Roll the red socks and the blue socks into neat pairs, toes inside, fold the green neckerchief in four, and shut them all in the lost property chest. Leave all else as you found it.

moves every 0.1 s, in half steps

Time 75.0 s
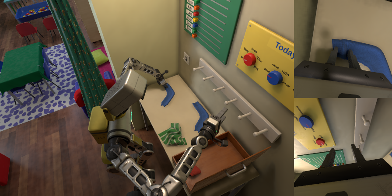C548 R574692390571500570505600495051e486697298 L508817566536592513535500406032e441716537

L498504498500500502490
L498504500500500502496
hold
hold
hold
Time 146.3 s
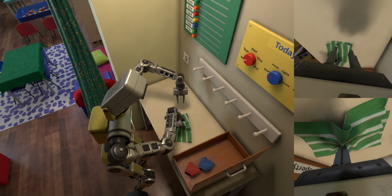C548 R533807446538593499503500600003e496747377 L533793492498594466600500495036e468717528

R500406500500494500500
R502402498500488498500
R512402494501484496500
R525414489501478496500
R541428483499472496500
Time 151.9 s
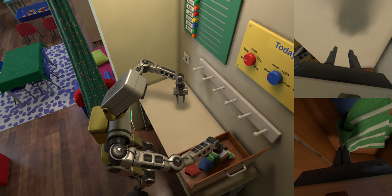C548 R594803376552585490465532588003e506737346 L533793492498594466600500495036e468717528

R515536460485500493500
R511536468491500496500
R508532481
R504528493502502500500
R500518502506500501500
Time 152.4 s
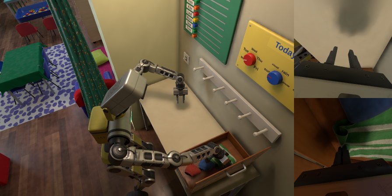C548 R597812370554583486466537587003e504740352 L533793492498594466600500495036e468717528

R499510504506500501500
R500506502
R500504502502500502500
hold
hold
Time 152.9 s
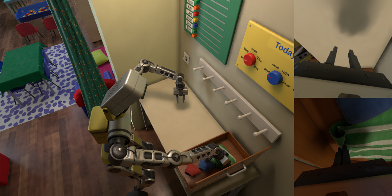C548 R597813370553584488465534587003e504741354 L533793492498594466600500495036e468717528

hold
hold
R500500498500500500512
hold
hold
R500500502
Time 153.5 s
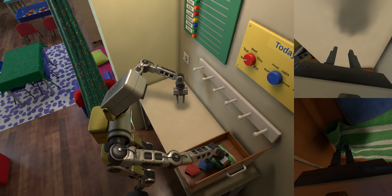C548 R597813370553584488466534587015e504741353 L533793492498594466600500495036e468717528

R498498502500500500513
R496492501
R489488502
R483472504500502500500
R474462506502504500500
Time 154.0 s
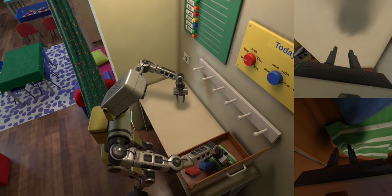C548 R594808371553584488466534588028e504740346 L533793492498594466600500495036e468717528

R469462511506514501500
R466468515509528504500
R464480523515544507500
R465490527521556509500
R465498529523562509500
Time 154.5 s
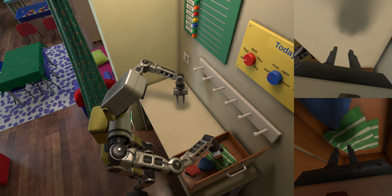C548 R584802376543588482499521598028e505738342 L533793492498594466600500495036e468717528

R465500529523566509500
R464502531524566510500
R466502531524566510500
R469500528521560509500
R472500524519552508500
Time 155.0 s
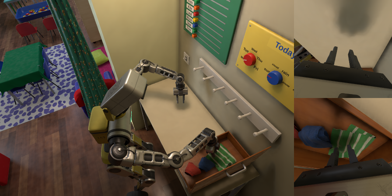C548 R576803383526595481549505587028e505738351 L533793492498594466600500495036e468717528

R480500518513538505500
R487502511508524502500
R494500507504510501500
hold
hold
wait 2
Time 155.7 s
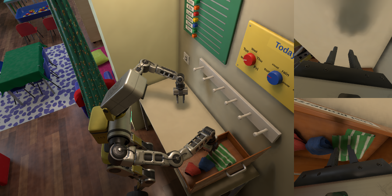C548 R573803386520597483565500576028e505739353 L533793492498594466600500495036e468717528

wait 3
R500506498500502500500
R497514497
R492528498502504502500
R491534496502504502500
R492534498502504502500
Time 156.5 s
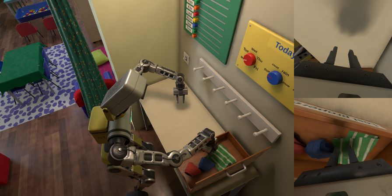C548 R572807386518597483567500575028e504741353 L533793492498594466600500495036e468717528

R495530497
R498524500
R500520500
R500514500
R500510500
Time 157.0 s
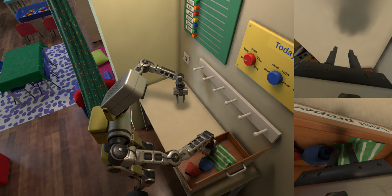C548 R571813385517597483567500574028e503743356 L533793492498594466600500495036e468717528

hold
hold
R500500500500500500491
hold
hold
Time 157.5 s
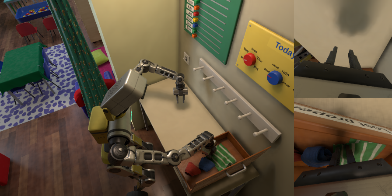C548 R571814385518597483567500574019e503743356 L533793492498594466600500495036e468717528

hold
R500498500500500500492
hold
hold
hold
